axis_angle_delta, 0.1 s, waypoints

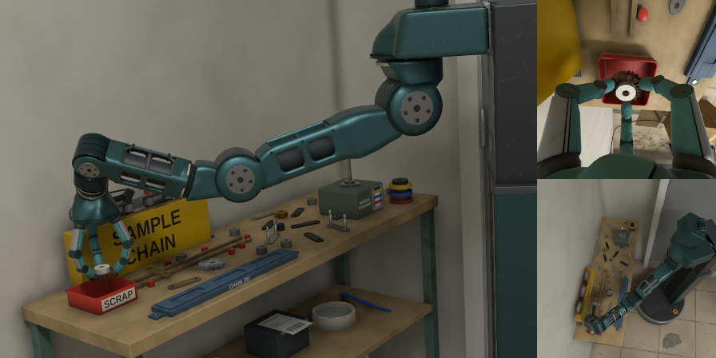R 671 146 73, 0 0 -100, -59 81 0, 42, tips 0 -29 150, 26 15 151, -25 15 151. Base. Camera -13 1513 571, 23 -94 -23, -97 -22 -8

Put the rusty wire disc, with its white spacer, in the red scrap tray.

position: 0.0 -0.1 -0.3; rotation: 0.15 -0.30 -0.94 0.6; gripper: 2.8; thumb: 0.0 2.0 -0.9; index: -2.9 -1.7 -1.7; middle: 2.8 -1.7 -1.6
base: 0.0 0.0 0.0
